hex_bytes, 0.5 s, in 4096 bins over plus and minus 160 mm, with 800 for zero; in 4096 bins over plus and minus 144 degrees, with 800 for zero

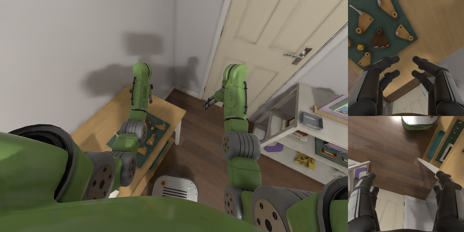R 265 589 427, 0 100 0, -99 0 17, 126, tips 18 -74 147, 18 74 147, -18 74 147, -18 -74 147. L -192 633 531, -13 99 8, -40 -13 91, 27, tips 18 21 147, 18 -22 147, -18 -22 147, -18 22 147. Base. Camera 798, 0 85 53, 100 0 0

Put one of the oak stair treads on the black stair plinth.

7FF8057FF80080080000080080080080080080080080080080080080092A9FD93E83883C702C9E800800800800800800800800800800800800800800800
